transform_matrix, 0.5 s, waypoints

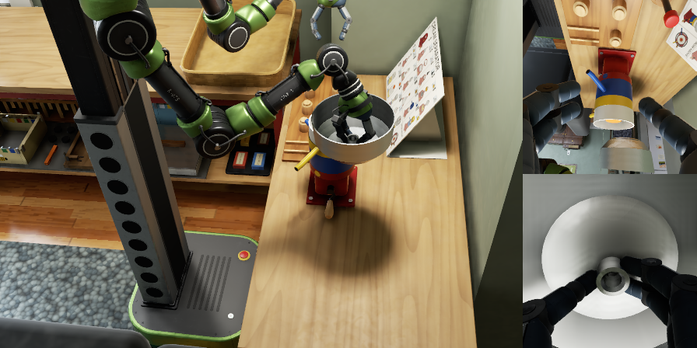R 570 -51 1074, -1 0 -100, -87 50 1, 18, tips 0 -17 144, 12 18 146, -12 18 146. L 470 414 1081, 1 -59 -81, 100 0 1, 55, tips 0 37 146, 12 -36 146, -12 -36 147. Base. Camera 614 -1252 2190, -17 68 -72, 98 16 -9
right matrix: -0.495 -0.869 -0.011 0.570 -0.869 0.495 0.002 -0.051 0.004 0.011 -1.000 1.074; gripper: 0.018; thumb: 0.000 -0.017 0.144; index: 0.012 0.018 0.146; middle: -0.012 0.018 0.146
left matrix: 0.002 1.000 0.005 0.470 0.807 0.001 -0.591 0.414 -0.591 0.005 -0.807 1.081; gripper: 0.055; thumb: 0.000 0.037 0.146; index: 0.012 -0.036 0.146; middle: -0.012 -0.036 0.147
base: 0.000 0.000 0.000

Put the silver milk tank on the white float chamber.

right matrix: -0.494 -0.869 -0.016 0.517 -0.869 0.494 0.006 0.059 0.003 0.017 -1.000 1.088; gripper: 0.004; thumb: 0.000 0.009 0.131; index: 0.012 -0.006 0.135; middle: -0.012 -0.006 0.135
left matrix: 0.002 1.000 0.006 0.470 0.807 0.001 -0.591 0.414 -0.591 0.006 -0.807 1.081; gripper: 0.056; thumb: 0.000 0.037 0.145
